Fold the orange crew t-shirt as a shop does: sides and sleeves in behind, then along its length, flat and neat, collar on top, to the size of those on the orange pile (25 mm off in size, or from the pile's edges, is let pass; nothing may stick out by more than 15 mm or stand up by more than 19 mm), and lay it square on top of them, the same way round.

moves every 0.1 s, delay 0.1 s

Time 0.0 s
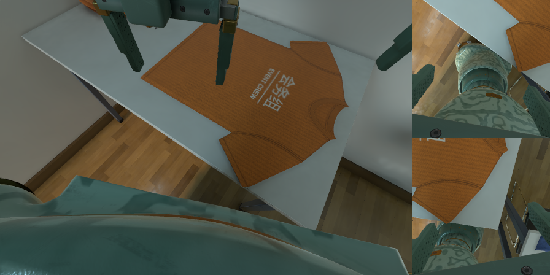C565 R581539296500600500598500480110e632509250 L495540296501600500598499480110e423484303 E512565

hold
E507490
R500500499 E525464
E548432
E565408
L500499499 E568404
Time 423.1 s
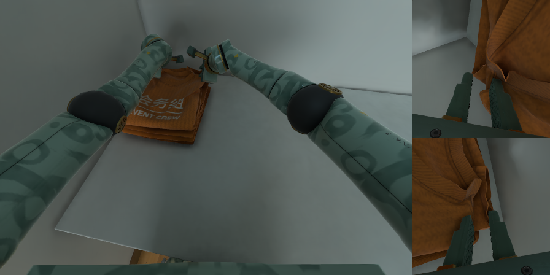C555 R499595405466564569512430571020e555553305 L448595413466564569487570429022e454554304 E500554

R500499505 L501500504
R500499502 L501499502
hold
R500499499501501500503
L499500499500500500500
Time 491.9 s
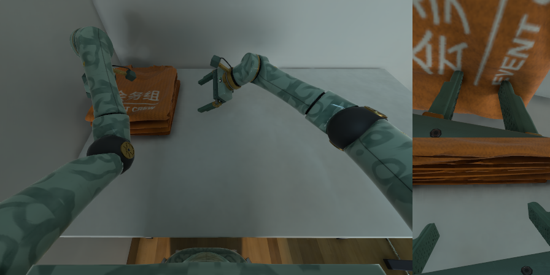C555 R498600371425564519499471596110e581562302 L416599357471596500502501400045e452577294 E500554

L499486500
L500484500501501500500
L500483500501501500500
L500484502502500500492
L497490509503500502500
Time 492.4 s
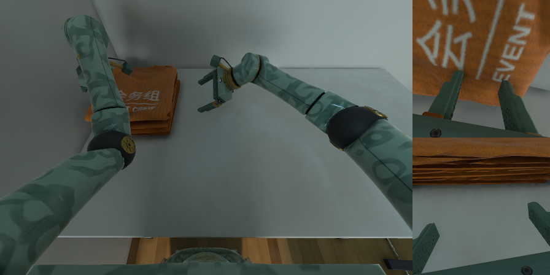C555 R498600371425564519499471596110e581562302 L415592358471596502501503400044e454574296 E500554

L494495516505500504493
L492497520506499505500
L492497520507499505493
L492497520507499505500
L492498521507500505492
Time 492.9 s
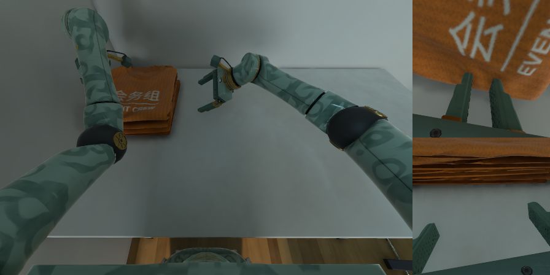C555 R498600371425564519499471596110e581562302 L412589366464593510502512401022e446572298 E500554

L492497521507500505500
L492497521507499505494
L493497520508499504500
L493497520508500504493
L493496521507500505500
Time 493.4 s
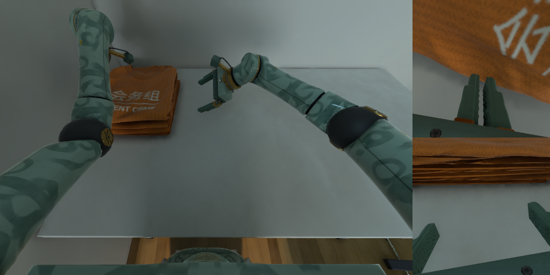C555 R498600371425564519499471596110e581562302 L408588377456588520502523403000e440568299 E500554

L493496520506500505500
L496498513505500503500
hold
hold
hold
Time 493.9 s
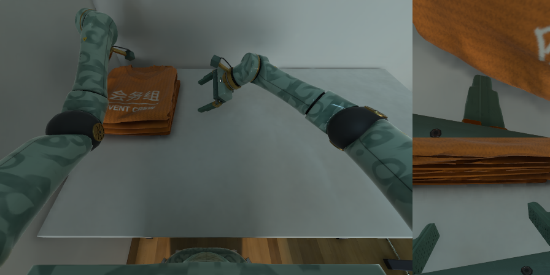C555 R498600371425564519499471596110e581562302 L406587384451583526501530405000e437565301 E500554

L498501499499499502500
L496503499498498505500
L496503499497498507500
L496503500497498507500
L496502500497498507500
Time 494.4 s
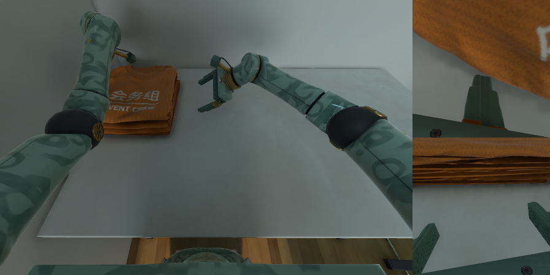C555 R498600371425564519499471596110e581562302 L404589384445580522501527404000e438563301 E500554

L496503499497498507500
L498504499
L499506499
L500507499
L500507499
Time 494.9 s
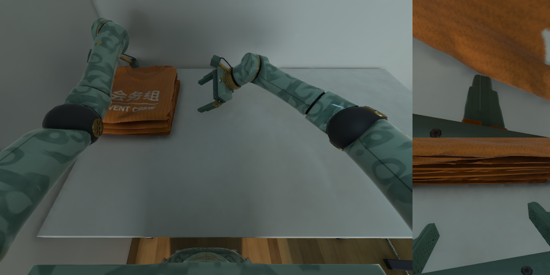C555 R498600371425564519499471596110e581562302 L403591384438577518502524403000e438562302 E500554

L500506500
L500506500
L500506499
L500507499
L500507499
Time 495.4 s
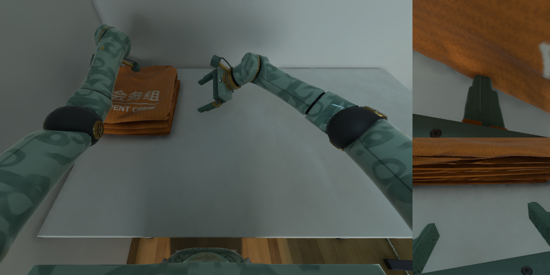C555 R498600371425564519499471596110e581562302 L403595384438577518502524403000e438563301 E500554

L500507499
L500507499
L500507500
hold
hold
